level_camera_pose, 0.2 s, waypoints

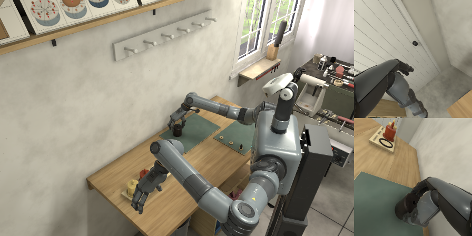R 24 1224 1531, 1 100 2, -92 1 -40, 51, tips 18 13 123, 27 80 124, 6 80 124, -14 43 56. L -95 938 748, 0 100 1, 74 0 67, 96, tips 17 13 122, 29 -106 123, 6 -107 125, -18 -107 121. Camera 2169, 1 60 80, 100 -2 0
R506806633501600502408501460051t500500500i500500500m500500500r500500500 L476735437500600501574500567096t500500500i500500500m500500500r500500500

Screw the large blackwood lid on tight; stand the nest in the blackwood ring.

R506808633500600501414501449036t502539490i498480496m500481494 L476735437500600501574499567096
